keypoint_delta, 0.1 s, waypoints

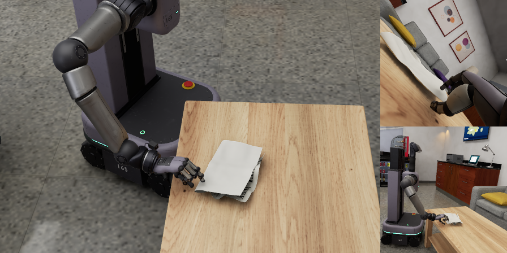R -42 1241 1161, 64 72 -25, 67 -69 -26, 19, tips 12 18 104, 13 61 105, 5 37 62, -8 34 55. Camera 1699, -3 67 74, 100 5 0

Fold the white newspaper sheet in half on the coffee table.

R510502496500500500500500500t500500501i500500500m500500500r500500500
